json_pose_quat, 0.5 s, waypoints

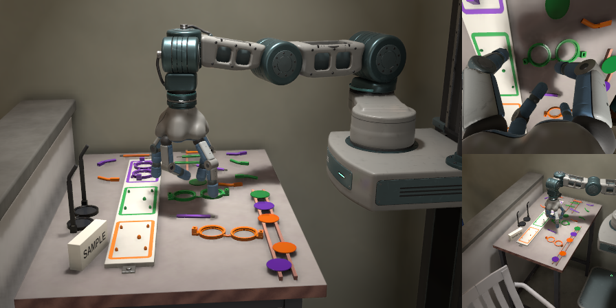R 500 42 58, 1 0 -100, -67 74 -1, 147, tips 0 -83 157, 52 0 158, 0 83 157, 8 0 142. Base. Camera 540 1222 494, -11 -94 -31, -99 12 0
{"arm": {"position": [0.500, 0.042, 0.058], "rotation": [0.004, -0.358, 0.934, -0.001], "gripper": 0.147, "thumb": [0.000, -0.083, 0.157], "index": [0.052, 0.000, 0.158], "middle": [0.000, 0.083, 0.157], "ring": [0.008, 0.000, 0.142]}, "base": [0.000, 0.000, 0.000]}

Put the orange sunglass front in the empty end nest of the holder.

{"arm": {"position": [0.426, 0.200, 0.064], "rotation": [0.000, -0.614, 0.789, -0.001], "thumb": [0.000, -0.084, 0.158]}}
